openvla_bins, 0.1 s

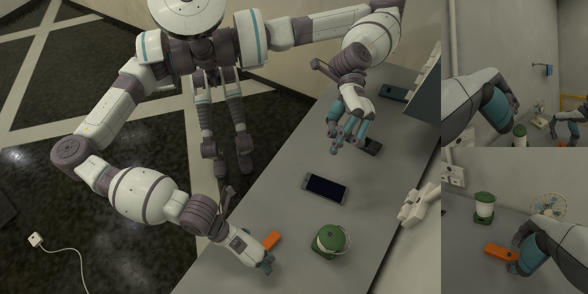R 117 311 775, 38 40 83, 63 55 -55, 45, tips 21 26 153, 30 91 155, 6 91 155. L 287 3 634, -32 92 23, -20 -30 93, 0, tips 30 -54 100, 26 -60 154, 8 -54 93. Camera 875, -16 -54 -83

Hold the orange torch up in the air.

128 129 129 128 128 128 99 128 128 128 128 128 128 128 128 128 128 128 128 128 128 128 0 128 128 128 128 128 128 128 128 128
